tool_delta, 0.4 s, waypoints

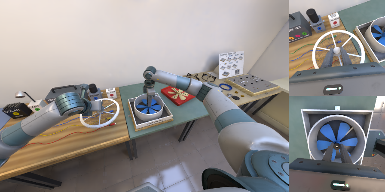R 36 535 534, 0 100 0, 18 0 -98, 28. L -283 454 407, -6 78 62, 100 0 9, 31. Camera 610, 0 65 76, 100 0 0

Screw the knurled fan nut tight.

R500500500500500490472 L500500500500500500490
